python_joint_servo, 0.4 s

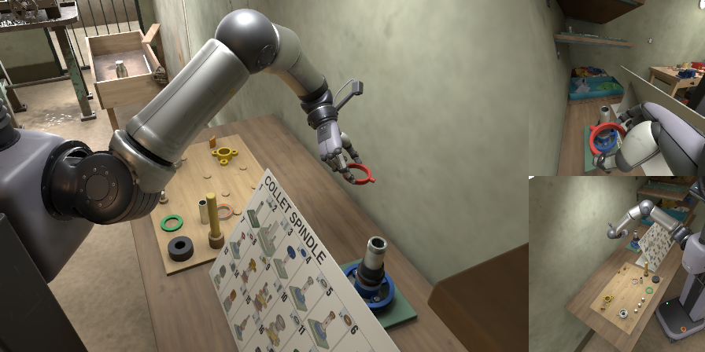R joints 141 33 -13 85 121 90 20, 351 -511 247, -9 -66 -75, -99 15 0, 36, tips 12 6 104, 12 70 105, 6 38 53, -8 36 47. Torso joints 844. Base. Camera -295 -461 730, 76 17 -62, 21 -98 -1
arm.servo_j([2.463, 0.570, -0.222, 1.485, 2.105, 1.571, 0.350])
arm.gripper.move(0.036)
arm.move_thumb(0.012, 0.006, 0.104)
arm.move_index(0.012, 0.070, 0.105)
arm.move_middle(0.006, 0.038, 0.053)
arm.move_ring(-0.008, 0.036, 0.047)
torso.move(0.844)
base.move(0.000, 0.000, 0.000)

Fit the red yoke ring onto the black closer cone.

arm.servo_j([2.431, 0.780, -0.371, 1.265, 2.287, 1.719, 0.467])
arm.gripper.move(0.020)
arm.move_thumb(0.014, 0.028, 0.102)
arm.move_index(0.014, 0.048, 0.102)
